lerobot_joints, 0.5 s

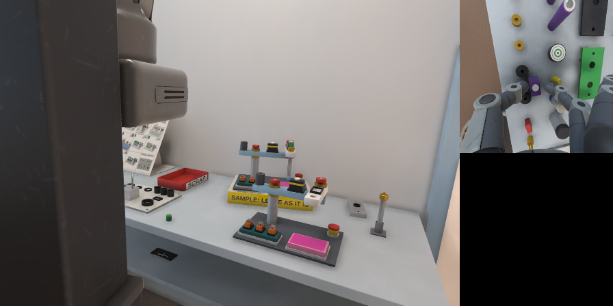R joints -61 78 -18 64 17 32 51, 538 563 33, 22 15 -97, 92 -36 15, 30, tips 0 -28 176, 30 123 158, 0 26 178, -30 125 157. Torso joints 915. Base. Camera -338 -290 385, 95 22 -21, 23 -97 4
{"j1.pos": -61.4, "j2.pos": 77.6, "j3.pos": -18.0, "j4.pos": 63.7, "j5.pos": 16.6, "j6.pos": 31.6, "j7.pos": 50.8, "grip.pos": 20, "thumb_x.pos": 0.0, "thumb_y.pos": -27.7, "thumb_z.pos": 175.5, "index_x.pos": 30.3, "index_y.pos": 123.4, "index_z.pos": 158.3, "middle_x.pos": 0.0, "middle_y.pos": 25.5, "middle_z.pos": 178.0, "ring_x.pos": -30.3, "ring_y.pos": 124.9, "ring_z.pos": 156.6, "t1.pos": 915.0, "forward.pos": 0.0, "left.pos": 0.0, "turn_left.pos": 0.0}

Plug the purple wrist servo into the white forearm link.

{"j1.pos": -61.2, "j2.pos": 78.3, "j3.pos": -17.8, "j4.pos": 63.3, "j5.pos": 16.8, "j6.pos": 31.0, "j7.pos": 50.9, "grip.pos": 17, "thumb_x.pos": 0.0, "thumb_y.pos": -23.8, "thumb_z.pos": 176.3, "index_x.pos": 30.3, "index_y.pos": 124.9, "index_z.pos": 157.2, "middle_x.pos": 0.0, "middle_y.pos": 21.9, "middle_z.pos": 177.8, "ring_x.pos": -30.3, "ring_y.pos": 124.0, "ring_z.pos": 157.0, "t1.pos": 915.1, "forward.pos": 0.0, "left.pos": 0.0, "turn_left.pos": 0.0}
